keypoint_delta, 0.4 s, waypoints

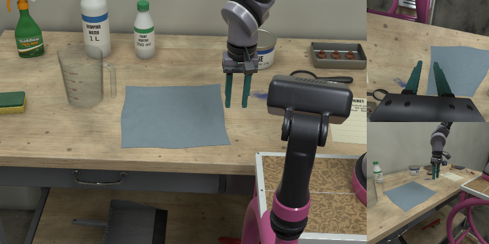R 138 798 1120, -1 100 0, -100 -1 -3, 30. Camera 1809, 0 61 79, 100 -1 0

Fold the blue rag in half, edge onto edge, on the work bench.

R471564483499500500499499499
